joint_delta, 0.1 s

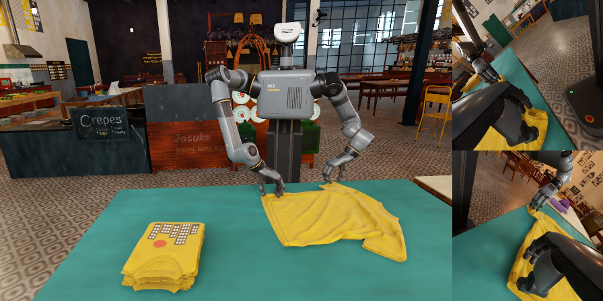R joints 99 34 -144 91 22 32 44, 472 -36 835, 0 -1 -100, -35 94 -1, 37, tips 16 20 123, 26 73 125, 6 74 125, -15 74 121. L joints -35 31 1 139 62 -81 -62, 285 242 836, 1 0 -100, -26 96 0, 37, tips 16 -20 124, 26 -74 125, 6 -74 125, -15 -74 121. Torso joints 701. Base. Camera 1487 41 1367, -92 -24 -32, -24 97 -3

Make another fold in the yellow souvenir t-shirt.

R475500513483479496507501t500500500i500500500m500500500r500499500 L500497489484492512489499t500500500i500500500m500501500r500501500 B500500500
